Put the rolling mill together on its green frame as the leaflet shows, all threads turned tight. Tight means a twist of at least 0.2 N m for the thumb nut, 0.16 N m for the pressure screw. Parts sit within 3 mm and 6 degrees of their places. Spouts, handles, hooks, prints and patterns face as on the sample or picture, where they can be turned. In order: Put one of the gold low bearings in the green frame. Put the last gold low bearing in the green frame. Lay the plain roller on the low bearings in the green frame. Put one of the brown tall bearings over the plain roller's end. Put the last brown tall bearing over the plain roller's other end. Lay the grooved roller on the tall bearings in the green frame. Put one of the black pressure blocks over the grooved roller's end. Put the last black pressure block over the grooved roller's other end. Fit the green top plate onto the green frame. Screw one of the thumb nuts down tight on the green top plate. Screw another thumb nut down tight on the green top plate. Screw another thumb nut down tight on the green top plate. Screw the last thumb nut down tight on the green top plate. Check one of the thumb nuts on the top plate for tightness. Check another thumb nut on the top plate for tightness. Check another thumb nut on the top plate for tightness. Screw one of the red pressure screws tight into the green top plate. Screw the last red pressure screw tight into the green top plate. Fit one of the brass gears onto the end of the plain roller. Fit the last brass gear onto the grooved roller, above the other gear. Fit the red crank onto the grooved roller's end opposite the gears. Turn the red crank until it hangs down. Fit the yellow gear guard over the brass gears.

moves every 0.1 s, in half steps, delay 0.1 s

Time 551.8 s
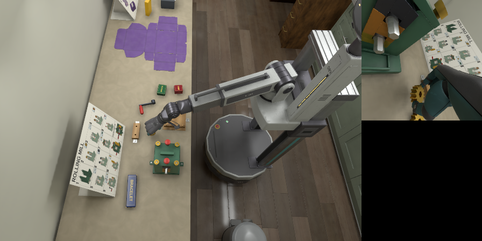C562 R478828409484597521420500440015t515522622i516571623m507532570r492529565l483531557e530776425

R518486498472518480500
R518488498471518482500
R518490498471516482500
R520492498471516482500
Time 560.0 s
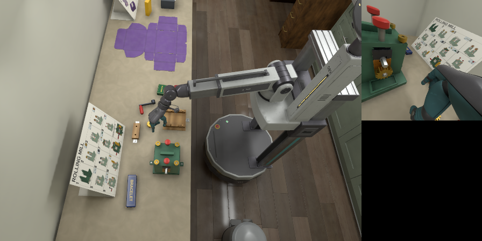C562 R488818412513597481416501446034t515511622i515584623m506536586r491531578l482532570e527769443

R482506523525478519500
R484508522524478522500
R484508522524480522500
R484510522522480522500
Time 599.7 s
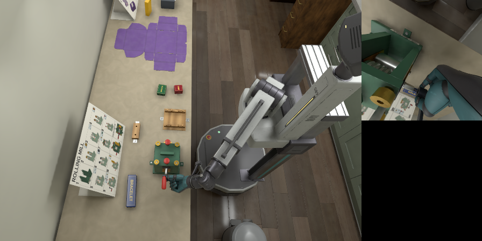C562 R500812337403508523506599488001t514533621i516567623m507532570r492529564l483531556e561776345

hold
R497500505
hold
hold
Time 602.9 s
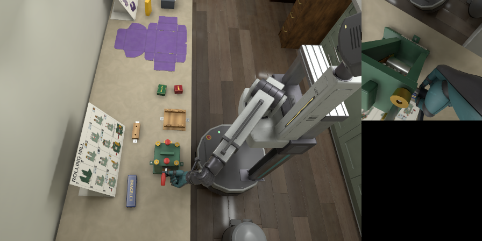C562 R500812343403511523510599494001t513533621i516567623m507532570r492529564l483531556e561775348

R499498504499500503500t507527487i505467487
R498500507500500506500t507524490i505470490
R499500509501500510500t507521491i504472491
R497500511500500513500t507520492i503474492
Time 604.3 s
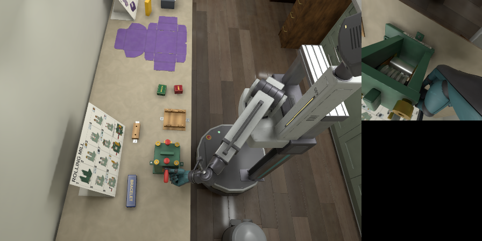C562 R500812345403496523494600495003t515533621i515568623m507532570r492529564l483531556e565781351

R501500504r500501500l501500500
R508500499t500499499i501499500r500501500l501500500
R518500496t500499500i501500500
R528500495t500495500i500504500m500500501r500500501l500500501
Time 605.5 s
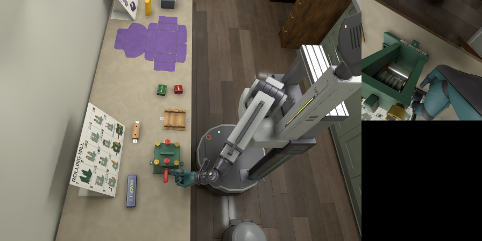C562 R508812344403496523494600495018t515521622i515574623m507534582r492531575l482531568e571781350

Rm499501503l501501502
Rt500502500i500498500m500502504r500500502l500502502
R499500496t500506500i500495500l500501502
R498500488t500509500i500492500m500501502
R499500477t499510500i500490499
R498502469t499510500
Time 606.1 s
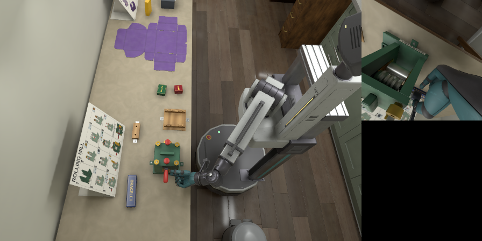C562 R508812342403496523494600495012t515526622i515570623m507536586r492532578l482532571e571781349

R496502470t500504498i500494499r500500499l501500499
R489502474t501500500i499503501l501500500
R479502486t500501500i500501500
R470500497t500502501i500500501
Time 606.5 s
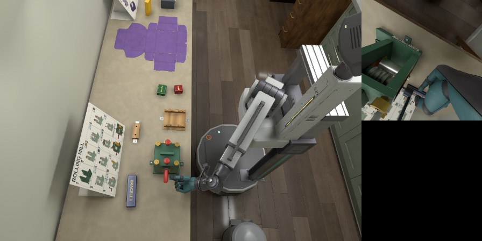C562 R507813336403496523494600495001t515534621i516563622m506536587r492532578l482532570e570782343

R470498504
R475498508
R485500507i500497500
R496500506t500505498i500495499
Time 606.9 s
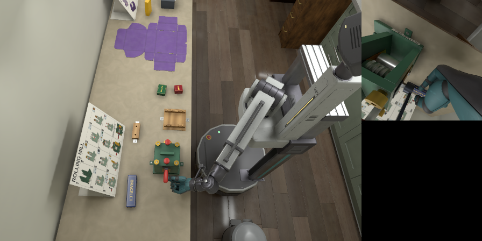C562 R501812336403496523494600495000t515536622i516563622m506536587r492532578l482532570e565782342

R499500509t501514495i502487497m500498497r500499496l501500498
R498500513t500499500i500499500m500500501r499500500l500501501
R498500513m500500501r500500501
R498500513
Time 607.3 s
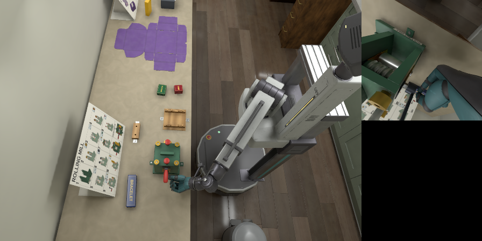C562 R501812337403496523494600495000t516541620i517555621m506536586r492531577l482532569e565782344

R498500513
R499500515
R499500515
R497500516
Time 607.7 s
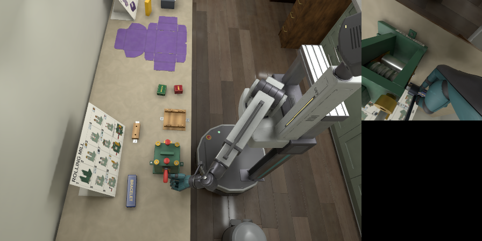C562 R501813339403496523494600495000t513536622i516559622m506536587r492532579l482533571e565782346

R499498515
R498498513t503499501
Rt504499501
hold
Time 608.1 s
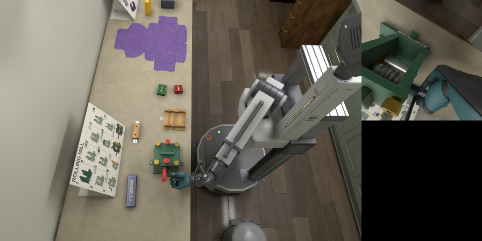C562 R501812341403496523494600495000t513536622i516560622m506536587r492532579l482533571e565782348

Rt504499501
Rt504500500
Rt504500500
Rt505500500
Ri500499500
hold
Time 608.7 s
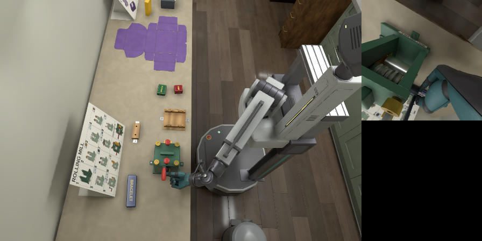C562 R501812341403496523494600495000t514536622i516560622m506536587r492532579l482533571e565782348

R497500503t505498500i500501500
R498500501t505494500i499505501
R499500496t505489500i499510501
R504500488t505484500i499513501
R511498484t504484499i500508500
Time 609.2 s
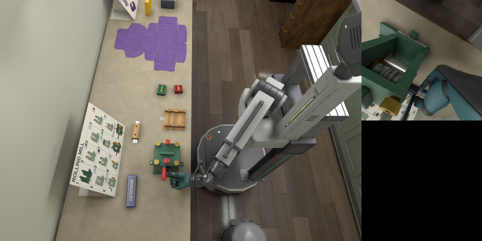C562 R501813341403496523494600495007t517529622i515567623m506536587r492532579l482533571e565782347

R522494482t501490499i500503500
R530486482501502497500t497501500i500499500
R525466481503504495500t496503501i500501500
R513446481504504492500t497504501
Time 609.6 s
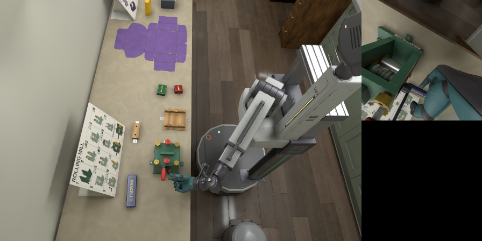C562 R507810336403497524495600496020t518519621i515572623m506536587r492532579l482533571e569781343

R496430482505506490500t498502500
R482426485505506490500
R468436492506506492500
R460452500504504494500
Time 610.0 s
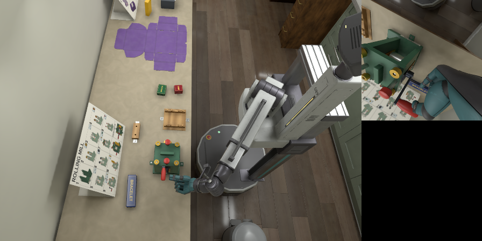C562 R506796333404503528502600499017t515522622i515573623m506536587r492532579l482533571e567768337

R458474506
R461490511501502497500t500501500i500499500
R470498510t500505500i500496500
R479500507t500508500i500493500
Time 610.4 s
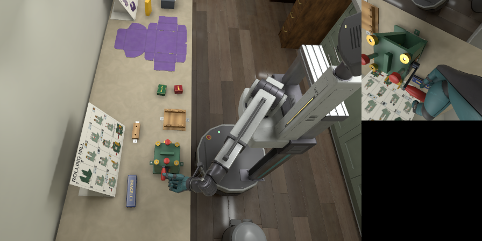C562 R498792334405505530506600501016t515523622i515572623m506536587r492532579l482533571e559761335

R489500504t500504500i500496500
R495500504t500504500i500495499
R497500503t500503500
Rt500501500i500499500
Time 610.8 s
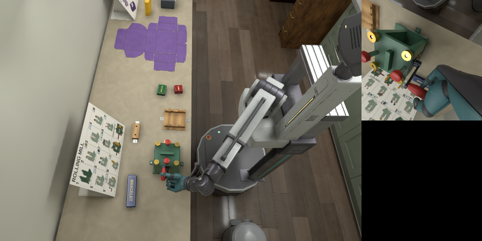C562 R496792334405505530505600501007t515529622i515565622m506536587r492532579l482533571e556761336

R490502501499500496500t500504499i500497500m500500499r500499498l501500499
R482504502498500488500t501511496i502489498m500498496r500499496l501499496
R469506502499500477500t502520492i503479494m500498496
R459512503499500471500t502516494i503483495m500498496r500499496l502499496
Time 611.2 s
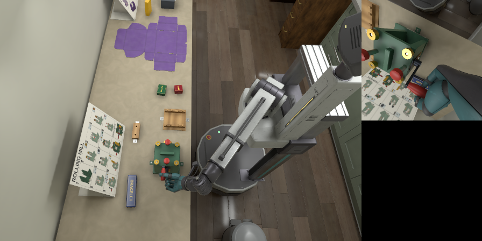C562 R494792334405511530511599500000t516534620i516560622m506535585r492531576l482532568e554760336

R453518503499500465500t501508498i501494499m500498496r500499496l502500496
R451524505498500463500t500505499i500499500m500498496r500499496l501500496
R455530504498500463500t500503500i499503501m500499496r500499496l501499496
R461536502498500463500t500501500i499503501m501499496r500499496l500499497
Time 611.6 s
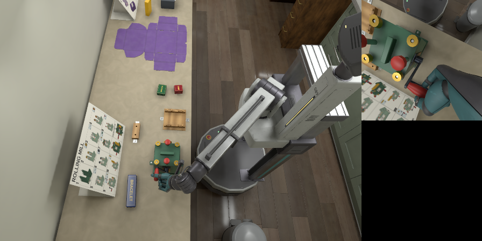C562 R484798335411534530536593499000t515534621i516558621m506533579r492530572l483531563e538756335

R467542502498500461500t501501500i499504501m500500498l500500499
R474546504498500461500t501500500i500502500m500501500r500500499l500501502
R482548504498500463500t500499501i500503501m499503509r499501505l499501507
R488548502498500463500l499501506
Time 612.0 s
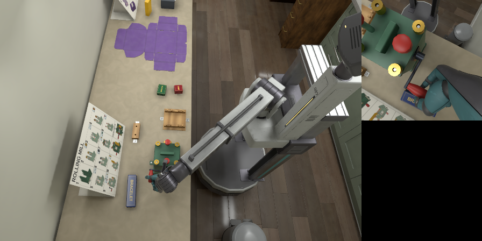C562 R478808335424558529561580498000t515532622i516561622m507533578r492529570l483531562e520757334

R496548501498500461500m500503507
R503550501500500462500m500502503r500501503l500501502
R509550503498500463500t501501499i500498500r500501503l500501502
R516548503498500463500t501502499l500501502
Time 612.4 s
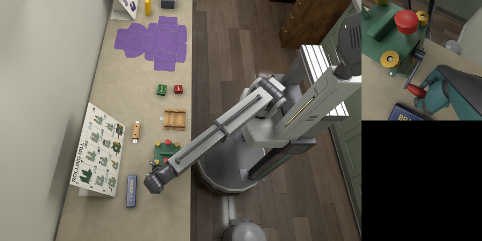C562 R479819335443577529580560498005t515531623i516565623m506536586r491530576l482532567e506763333

R530548501498500469500l500500503
R542548499499500477500i500498499
R555540501500500487500i500498499
R563532500500500494500
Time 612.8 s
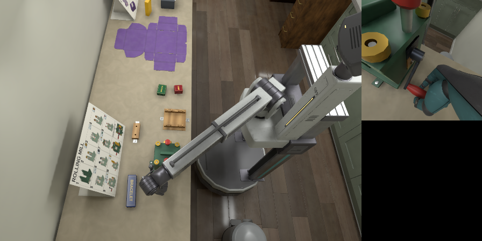C562 R487830335460587527590543497004t515531622i516564622m506536587r491531578l482532570e501772333

R558518498i500497500
R546508500t500503499
R529500499
R515498499t500504499
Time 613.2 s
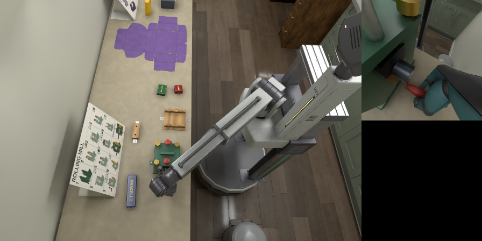C562 R498834334461588528591542497005t515531622i516564622m506537587r491531578l482532570e511776333

R504498501
hold
Rt501510497i501491498m500499499r500500498l501500500
Rt502517494i503483496m500498496r500499496l501499497
Rt503524490i504476492l502499496
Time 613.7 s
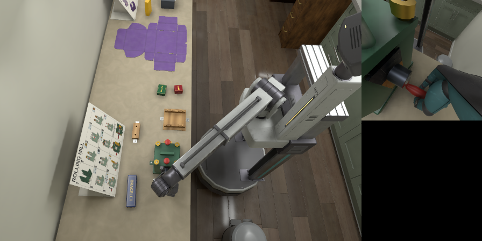C562 R500834334461588528591541497004t515531622i516563622m506536587r491531578l482532570e513776333

Rm500498496r500499496
R501498502m501498496r500499496l502500496
R504496499m501498496r500499496l501499496
R507496496m500499496r500499496l501499496
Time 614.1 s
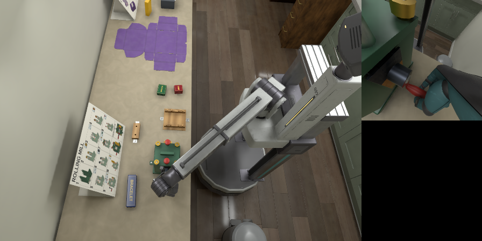C562 R500834334461588527591541497001t515532622i516562622m506534582r491530574l483531565e513776333

R508498493m500499496r500499496l501499496
R507498489t503524490m500499496r500499496
R503498489m500499496r500499496l500500498
R501498489m500499496r500499496
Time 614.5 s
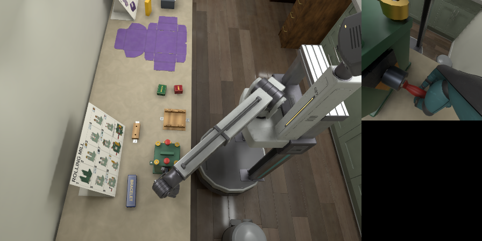C562 R501833332461588528591541497000t515532622i516561622m507532576r492529570l484530560e514776332

R499498492
R498498494t501524490m500500497r500500497l500501499
R495498497
R492500502
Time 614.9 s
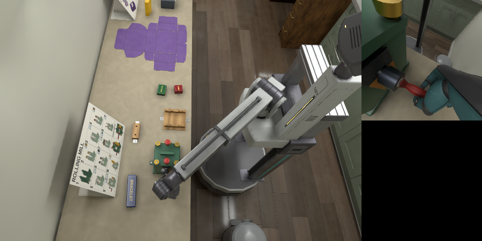C562 R501833331461588528591541497000t517532622i516561622m507532573r492528567l483530558e514776331

R489500506m500501498r500501497
R488498508
R488498508
R492498507
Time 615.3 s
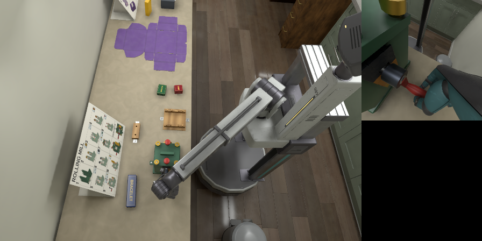C562 R500834331461588527591541497000t516533622i516562622m507532570r492529565l483531557e513776331

hold
Rt501522491l501500500
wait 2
Rt500511496i502488497r500500499
R499496503t501500500i500499500r500500501l500500501
Rt500499500i500501500r500500501
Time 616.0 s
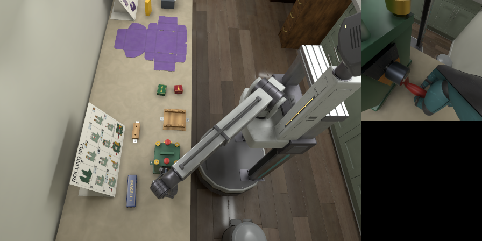C562 R499834332461588528591542497000t516533622i516563622m507533570r492529564l483531556e512776332

Rr499500500
Rt500499500i500499500r500500499
R500496500i500500499
R505486496t500495500i500504500m500500501r500501500
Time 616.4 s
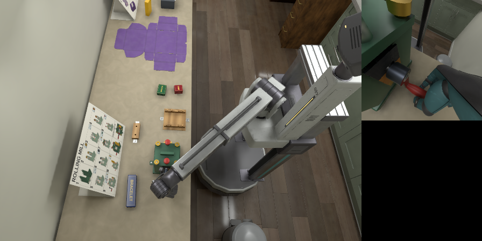C562 R499833332461588528591542497003t516531622i515565623m507533570r492529565l483531557e512776332

R511474494t500490499i500509500m500502505r500500504l500501504
R513470494t500492499i500509500m500501510r500499506l500500505
R512470492t500496500i500504500m499502512r499501508l500501509
R507480496t499500500r499502506
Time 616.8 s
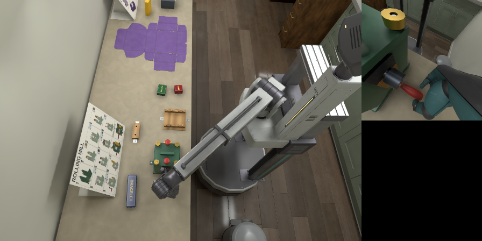C562 R501829331461588527591542497015t516523621i515573623m507534575r492528569l483531560e514772331

Ri499498501m500502504r500501503
Rm500501503r500501503l500501502
Rm500501503r500501503l500501502
R498500501i500499500l500501502
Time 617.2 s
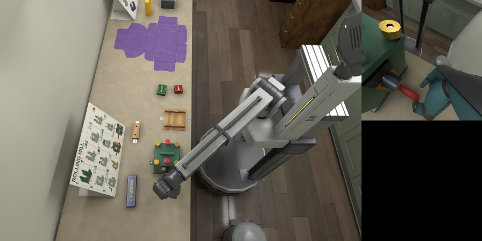C562 R502827330461588527591542497016t515523621i515573623m506536584r492530575l482532566e515770330

Rm500501502l500500504
Rl500500503
Rl500500501
R499498503l500500501
R499486503499504504500t500497501i500504500
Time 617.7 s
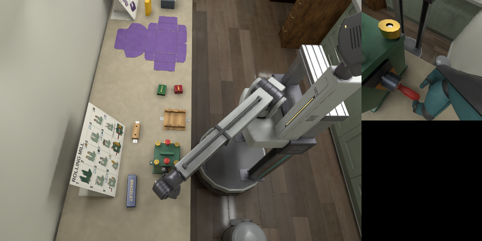C562 R502827330461588528591541497016t515523621i515572623m506537587r492531578l482532570e514770330

R499472503499510509500t500493501i500507500
R501452502500518513500t500490500i500510500
R501434502499526517500t500489500i500511500
R499426504496528520500t500489500i500511499
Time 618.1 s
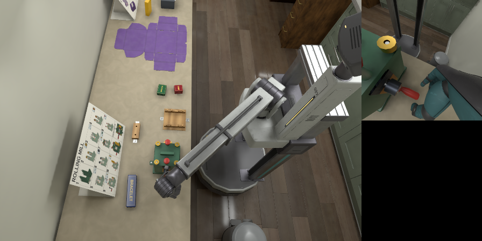C562 R502819330457585531587548489028t515515622i515580623m506537587r492531578l482532570e516765331

R499428509493528523500t500489500i500511499
R500436513487528525500t500490500i500509499
R501444515485524526500
R499448517483522525500
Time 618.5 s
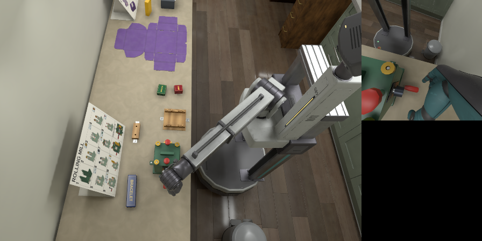C562 R502804332450579536573561468048t515502622i515593621m506537587r492531578l482532570e523751335

R498450520481522525500
R497452524481522525500
R498454526480524523500
R497454530480524521500
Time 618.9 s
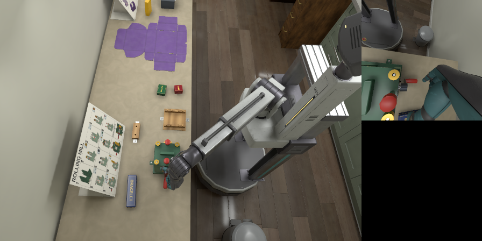C562 R502794336442573534554567449050t515500622i515594621m506537587r492531578l482532570e531742345

R497454537482526521500
R497456541481528519500
R494456546482530516500
R493458551483532514500
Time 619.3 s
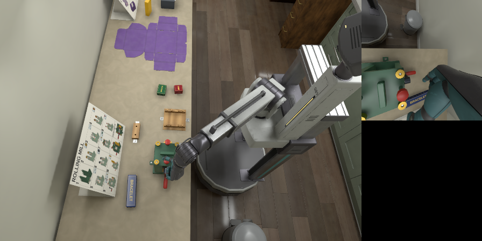C562 R501784343438570536532564431050t515500622i515594621m506537587r492531578l482532570e539736357

R492460553483532512500
R493464557486534509500
R492466559487536506500
R491468562489536504500
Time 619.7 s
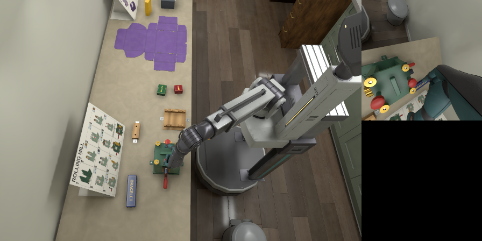C562 R501776355443570543508557419050t515500622i515594621m506537587r492531578l482532570e543730368

R491470562490536501500
R490474564493538498500
R489476563494538496500
R488480561496538493500
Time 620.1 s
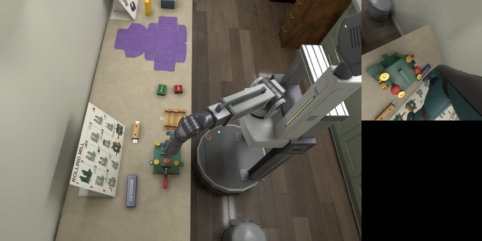C562 R500770368455573552485551415050t515500622i515594621m506537587r492531578l482532570e543726377

R490482558499538492500
R490484558501536489500
R489484556500536487500
R489486556501536489500
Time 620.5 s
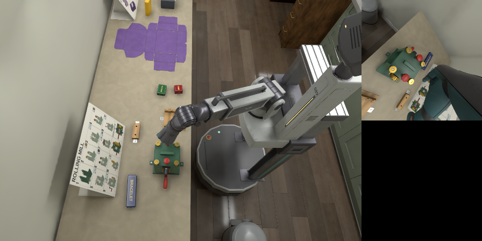C562 R499766381476576560466552421050t515500622i515594621m506537587r492531578l482532570e538721383

R488488559499538492500
R488488561497538497500
R491488562497536503500
R492490564496536506500
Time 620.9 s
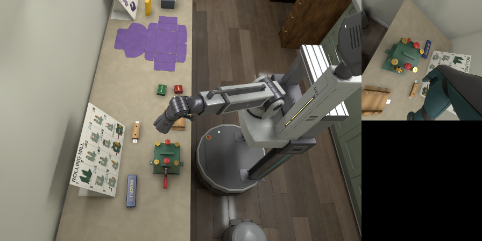C562 R498763393496578562448552432050t515500622i515594621m506537587r492531578l482532570e532718390

R492492564494536508500
R492492564492538509500
R492492564493538511500
R490494566493536511500
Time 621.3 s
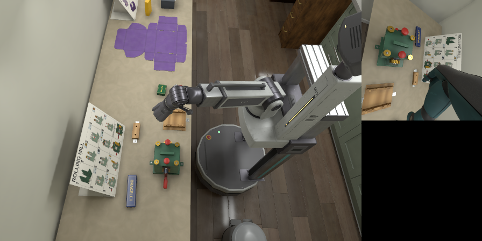C562 R497762406508581558428545447050t515500622i515594621m506537587r492531578l482532570e532717400

R491496562494534508500
R494498540497522505500
hold
hold
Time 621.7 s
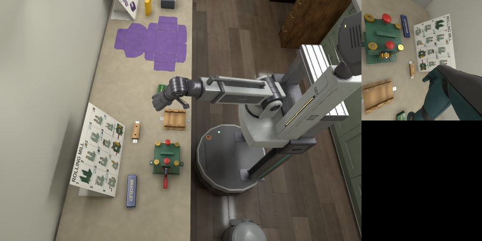C562 R496761416515584553417539461050t515500622i515594621m506537587r492531578l482532570e532717409

hold
hold
hold
R497498528497514503500
R493496555494530508500
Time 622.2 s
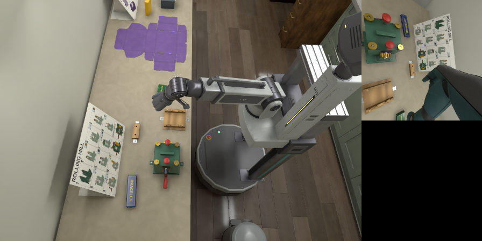C562 R496761416515583553417539461050t515500622i515594621m506537587r492531578l482532570e532717409

R491496568493538511500
R493498568493538511500
R493498568493536511500
R492500566495536510500
